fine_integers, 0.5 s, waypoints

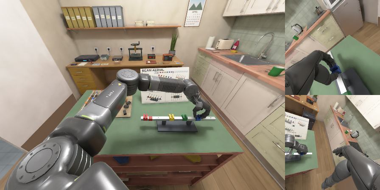R 442 -131 520, 0 0 -100, 100 0 0, 96, tips 15 -12 123, 21 106 124, 4 106 125, -13 107 122, -28 104 102. L 579 29 95, 1 -1 -100, -58 81 -1, 20, tips 15 -29 124, 24 -65 125, 7 -65 125, -10 -43 56, -22 -42 51. Base. Head 38 36. Camera 73 54 553, 62 50 -61, 62 -79 -2
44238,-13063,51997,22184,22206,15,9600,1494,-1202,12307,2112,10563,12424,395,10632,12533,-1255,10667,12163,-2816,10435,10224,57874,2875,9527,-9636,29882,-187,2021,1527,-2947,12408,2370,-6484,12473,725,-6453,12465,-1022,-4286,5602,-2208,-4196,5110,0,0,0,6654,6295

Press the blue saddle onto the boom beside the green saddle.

44494,-13103,51913,22216,22230,-21,9600,1492,-1200,12307,2112,10562,12425,393,10631,12533,-1256,10666,12164,-2816,10434,10224,57834,2893,9551,-9644,29941,-22,1815,1529,-2850,12409,2383,-6497,12476,736,-6468,12468,-1012,-4251,5597,-2171,-4196,5118,49,-41,-2,6648,6290
